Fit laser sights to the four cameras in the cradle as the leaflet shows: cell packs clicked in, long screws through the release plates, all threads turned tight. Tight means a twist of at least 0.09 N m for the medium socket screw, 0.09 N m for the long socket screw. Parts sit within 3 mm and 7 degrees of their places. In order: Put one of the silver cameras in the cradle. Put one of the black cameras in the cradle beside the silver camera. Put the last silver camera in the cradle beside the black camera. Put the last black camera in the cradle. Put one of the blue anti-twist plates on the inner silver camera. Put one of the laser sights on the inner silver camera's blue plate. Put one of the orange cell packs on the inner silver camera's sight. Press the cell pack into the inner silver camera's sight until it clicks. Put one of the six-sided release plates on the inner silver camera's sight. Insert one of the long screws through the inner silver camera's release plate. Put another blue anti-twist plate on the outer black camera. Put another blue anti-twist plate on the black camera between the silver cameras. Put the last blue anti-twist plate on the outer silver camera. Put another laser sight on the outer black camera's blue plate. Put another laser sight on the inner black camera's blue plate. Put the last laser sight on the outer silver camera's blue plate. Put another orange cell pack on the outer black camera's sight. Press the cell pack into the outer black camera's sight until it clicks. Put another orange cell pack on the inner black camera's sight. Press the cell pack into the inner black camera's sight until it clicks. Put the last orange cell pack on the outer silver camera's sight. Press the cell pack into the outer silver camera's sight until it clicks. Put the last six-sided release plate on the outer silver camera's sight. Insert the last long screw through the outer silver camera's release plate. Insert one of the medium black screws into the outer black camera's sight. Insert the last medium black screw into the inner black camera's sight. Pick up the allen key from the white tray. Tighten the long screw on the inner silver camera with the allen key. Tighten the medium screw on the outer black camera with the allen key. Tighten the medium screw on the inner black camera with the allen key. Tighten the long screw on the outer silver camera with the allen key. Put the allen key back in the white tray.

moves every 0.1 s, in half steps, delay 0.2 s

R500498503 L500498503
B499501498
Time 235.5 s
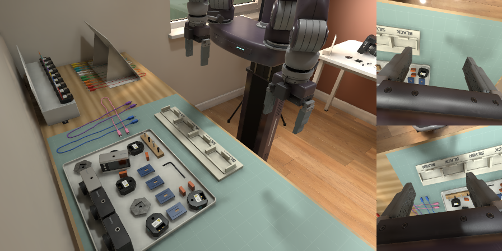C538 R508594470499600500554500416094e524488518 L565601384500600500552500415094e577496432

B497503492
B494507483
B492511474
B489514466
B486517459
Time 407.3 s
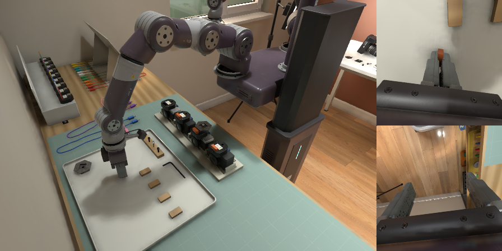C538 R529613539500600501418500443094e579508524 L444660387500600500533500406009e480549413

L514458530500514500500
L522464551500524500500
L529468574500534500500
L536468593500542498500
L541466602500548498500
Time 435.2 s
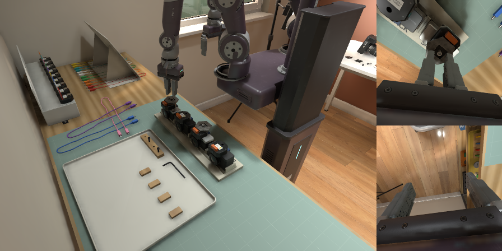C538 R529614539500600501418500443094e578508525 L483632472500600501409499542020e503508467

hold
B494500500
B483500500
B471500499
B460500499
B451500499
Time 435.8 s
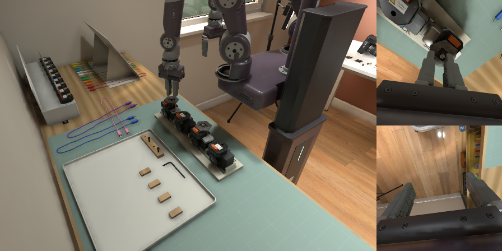C538 R531614536500600500418500443094e580507522 L485632469500600500409500542020e505508464

B443500499
B440500499
B437500499
B438499499
B441499499
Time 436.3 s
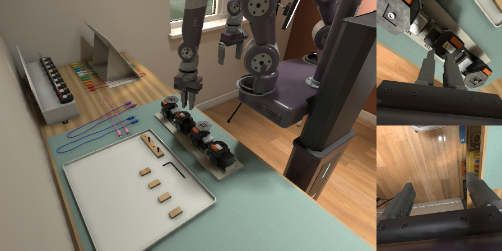C538 R549613510500600501418500443094e596507499 L503632444500600501409499542020e521508441

B444500499
B452500499
B461500499
B471500499
B483500500
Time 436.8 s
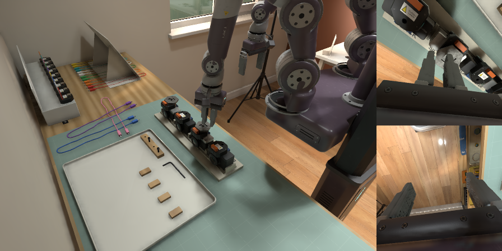C538 R567613485500600501418500443094e614508473 L520632419500600501410499543020e538508416

hold
hold
hold
hold
hold
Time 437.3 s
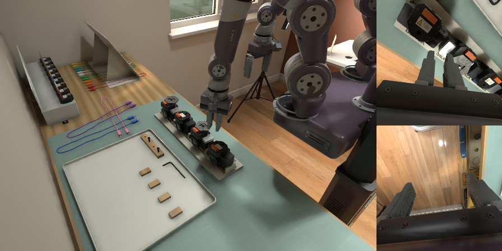C538 R570614481500600500418500443094e619508466 L523632415500600501410499543020e543508409

L502474498
L492456501
L471466507
L446488514
L419510518
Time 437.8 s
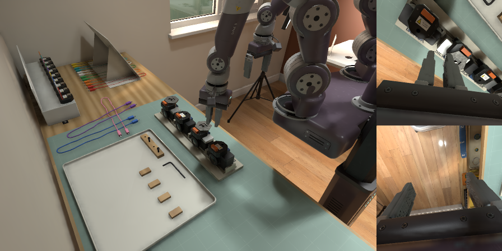C538 R570613481500600501418500443094e619508466 L521626415499600501410499543020e547505408

L403526520500498500503
L390532523
L384534524
L382536526
L386534526500498502500
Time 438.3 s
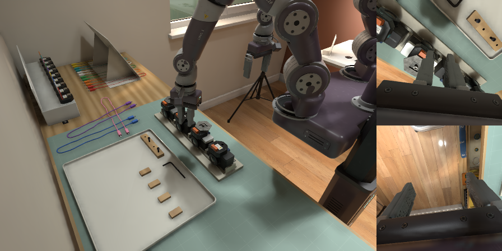C538 R570614481500600501418500443094e619508466 L496632421501600501409500542023e533513411

L396530524
L411530519
L432540514
L452548510
L475546505
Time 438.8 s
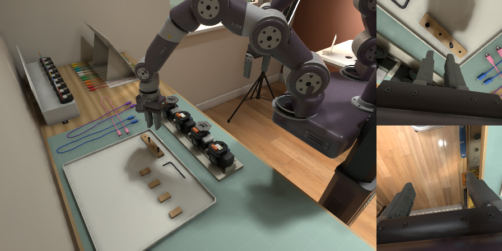C538 R570614481500600501418500443094e619507466 L467641427501600500409501541023e515533415

L492538501
L500520500
hold
hold
hold
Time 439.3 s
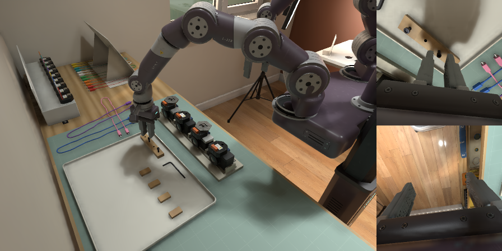C538 R570614481500600501418500443094e619507466 L462651428501600500409500541023e509544416

L504508502
L506520503
L504522502
L504518500
hold
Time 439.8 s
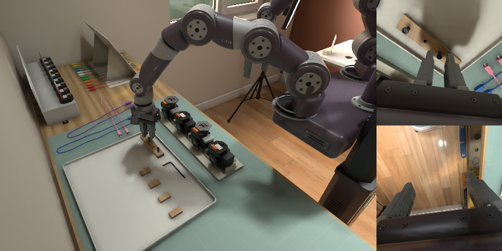C538 R570614481500600501418500443094e619507466 L462654429500600500409500541023e509546417

L502500498500500500477
L502498500
hold
hold
hold
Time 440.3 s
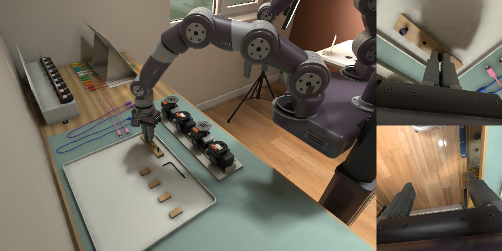C538 R570614481500600501418500443094e619507466 L462656429501600500409500541009e508548417

hold
L502494498
L502472498
L504446498
L510428497
L519424494
L538438486
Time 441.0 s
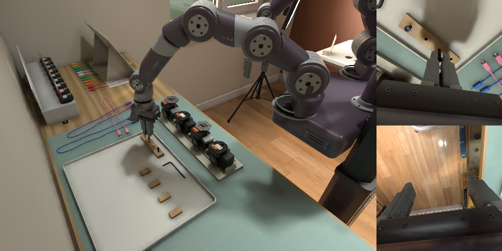C538 R570614481500600500418500443094e619507466 L463649429500600501409500541009e510544417

L561452479
L586458470
L605460462
L616462458
L620462456
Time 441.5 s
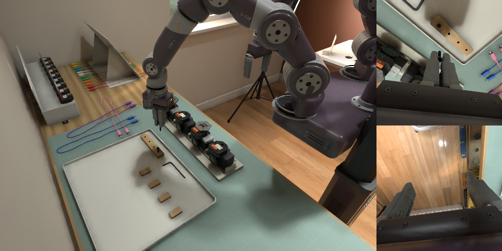C538 R570614481500600500418500443094e619507466 L478634423499600501409499541009e521526413

L618462456498502498500
L618462456
L614464459
L607466463
L593478467
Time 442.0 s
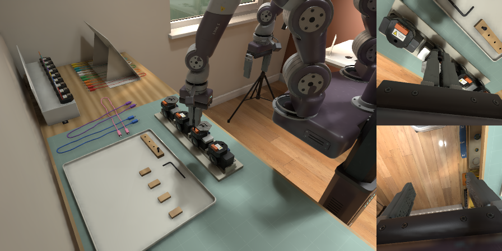C538 R570614481500600500418500443094e619508466 L510624411499600501409499542009e542508406

L578494471
Re500498500 L553524480e513510492
L529548489
L515550496
L504536498
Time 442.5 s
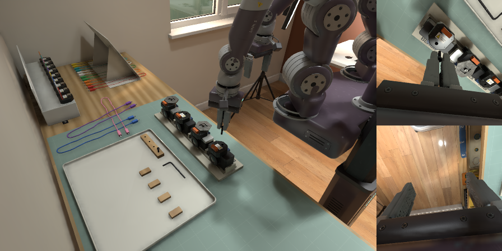C538 R570613480500600501418500443094e619507466 L530625404500600500409500542009e557502402

L502518500
hold
hold
hold
L504504498500502498500
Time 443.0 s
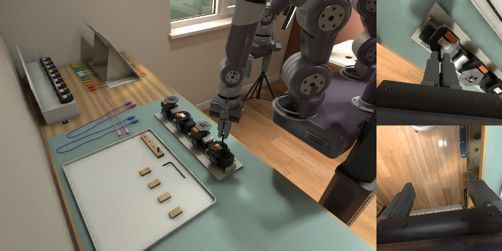C538 R570614481500600501418500443094e619507466 L530631403500600500409500542009e549507402

L504508498500502496500
L502504498
hold
hold
hold
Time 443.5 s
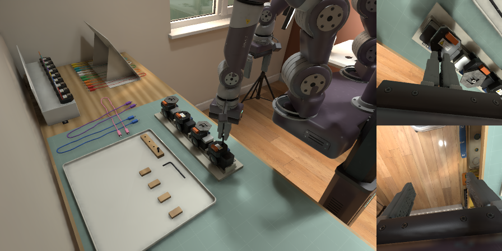C538 R570614481500600501418500443094e619507466 L531633403502600500410502543009e548508402

hold
hold
L502498500500500498500
L502500500
L502506500
L502510500
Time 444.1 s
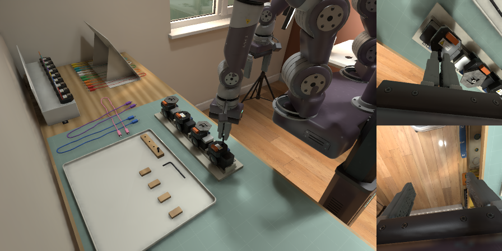C538 R570614481500600501418500443094e619507466 L531633403503600500410502543009e548508402

L502508500
L502508500
L502510500
L504510500
L504508500
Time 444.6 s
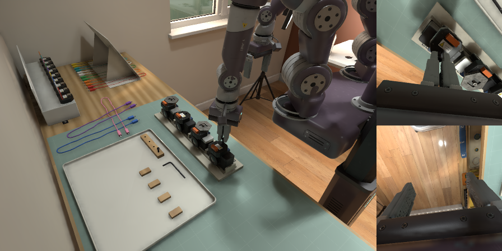C538 R570614481500600501418500443094e619507466 L531635403503600500410503543009e545510402

L502506500
L502504500
L502504500
L502504500
hold
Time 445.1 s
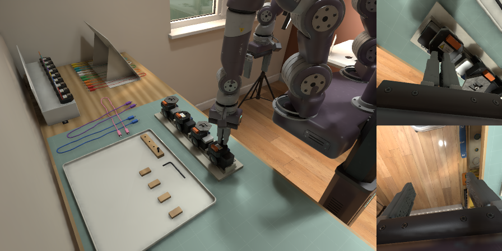C538 R570614481500600501418500443094e619507466 L531638403503600500410502543009e542512402

hold
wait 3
L500498498
hold
hold
hold
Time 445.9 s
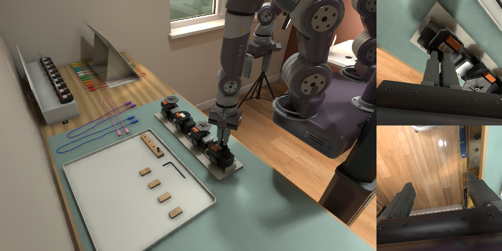C538 R570614481500600501418500443094e619507466 L530639403503600500410502543009e541513402

L504498500498500500511
hold
hold
hold
hold
